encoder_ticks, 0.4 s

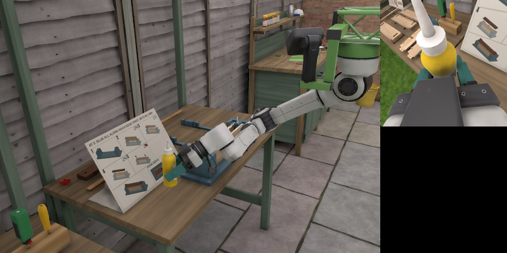R joints 7 57 -92 103 7 -58 64, 828 465 191, 61 62 -49, 70 -71 -4, 51. Torso joints 464. Base. Camera 220 1288 800, 48 -78 -39, -86 -51 -4
2133,2699,1003,3216,2133,1387,2773,51,464,0,0,2048

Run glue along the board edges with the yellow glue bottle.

2129,2617,955,3098,2022,1493,2790,42,465,0,0,2048
